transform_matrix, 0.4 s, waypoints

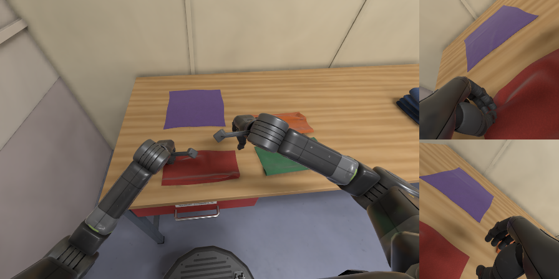R 462 -146 917, 14 0 -99, 99 0 14, 44, tips 14 18 125, 21 76 126, 4 76 126, -13 77 122, -28 79 109. L 463 96 815, 2 0 -100, -100 0 -2, 0, tips 17 -44 122, 22 -57 125, 4 -56 125, -13 -51 122, -28 -53 109. Base. Head -6 49. Camera 85 -8 1388, 63 -7 -77, -10 -99 0
right matrix: -0.004 0.989 0.145 0.462 1.000 0.004 0.004 -0.146 0.003 0.145 -0.989 0.917; gripper: 0.044; thumb: 0.014 0.018 0.125; index: 0.021 0.076 0.126; middle: 0.004 0.076 0.126; ring: -0.013 0.077 0.122; little: -0.028 0.079 0.109
left matrix: -0.001 -1.000 0.023 0.463 -1.000 0.001 0.002 0.096 -0.002 -0.023 -1.000 0.815; gripper: 0.000; thumb: 0.017 -0.044 0.122; index: 0.022 -0.057 0.125; middle: 0.004 -0.056 0.125; ring: -0.013 -0.051 0.122; little: -0.028 -0.053 0.109
base: 0.000 0.000 0.000
head: -0.100 0.849

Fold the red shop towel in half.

right matrix: -0.004 0.990 0.144 0.463 1.000 0.004 0.004 -0.146 0.003 0.144 -0.990 0.917; thumb: 0.015 0.017 0.125; index: 0.021 0.077 0.126; middle: 0.004 0.077 0.126
left matrix: -0.001 -1.000 0.008 0.458 -1.000 0.001 0.004 0.098 -0.004 -0.008 -1.000 0.837; thumb: 0.017 -0.055 0.117; index: 0.020 -0.045 0.121; middle: 0.004 -0.052 0.123; ring: -0.013 -0.050 0.122; little: -0.027 -0.052 0.109
